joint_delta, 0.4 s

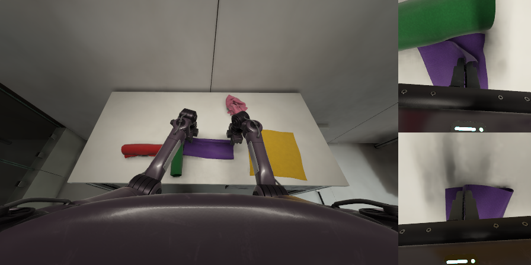R joints 15 0 2 73 -35 -92 -62, 503 -197 916, -7 -1 -100, -99 -9 7, 2. L joints 20 -8 -18 65 -1 -91 94, 513 50 923, -8 0 -100, 95 -30 -7, 2. Torso joints 945. Base. Head 0 58. Camera 125 -1 1641, 53 0 -85, 0 -100 0

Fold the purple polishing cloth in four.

R521511485454514529504501 L538494508413506552499498 B500500500 E500500
